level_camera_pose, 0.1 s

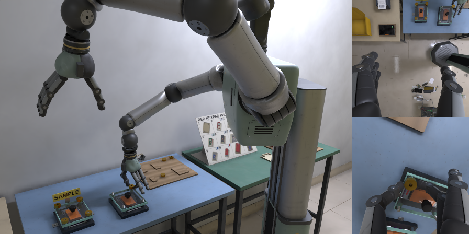R -206 743 1298, 0 100 1, 84 0 -54, 26, tips 0 -22 145, 23 83 143, 0 21 147, -23 89 140. L -264 201 751, -20 97 16, 86 9 50, 126, tips 0 76 145, 23 -74 147, 0 -74 147, -23 -74 147. Base. Camera 1588, 0 29 96, 100 -1 0
R449686574500600501584500446026t500500500i500500500m500500500r500500500 L434550438480597516586509550126t500500500i500500500m500500500r500500500 B500500500

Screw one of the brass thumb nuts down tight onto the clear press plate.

R449686575500600501600500497030t500496500i500504497m500503500r500502499
